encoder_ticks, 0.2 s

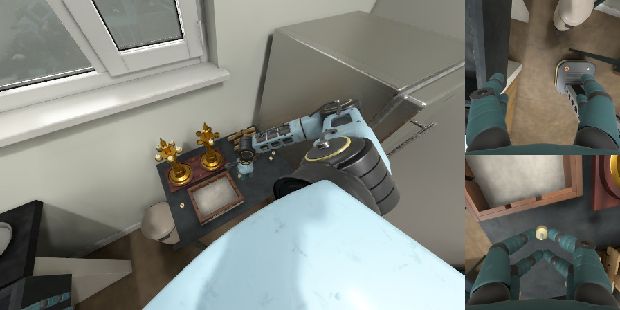R joints 34 72 -78 107 58 -56 70, 337 -340 73, 1 0 -100, 89 -45 0, 14, tips 19 -16 131, 19 14 131, -19 7 128, -19 -6 128. L joints -26 65 12 121 63 -89 113, 338 393 210, 0 0 -100, 0 -100 0, 112, tips 19 66 131, 19 -66 131, -19 -66 131, -19 66 131. Torso joints 835. Base. Head -43 55. Camera 105 -49 765, 42 -39 -82, -68 -73 0
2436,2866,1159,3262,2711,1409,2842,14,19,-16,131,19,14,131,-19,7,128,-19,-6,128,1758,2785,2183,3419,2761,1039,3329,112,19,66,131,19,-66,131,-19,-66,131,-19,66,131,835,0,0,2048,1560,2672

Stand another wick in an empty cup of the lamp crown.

2494,2900,1209,3309,2785,1320,2815,0,19,-8,128,19,1,126,-19,3,126,-19,-3,127,1758,2785,2183,3419,2761,1039,3328,112,19,66,131,19,-66,131,-19,-66,131,-19,66,131,835,0,0,2048,1560,2672
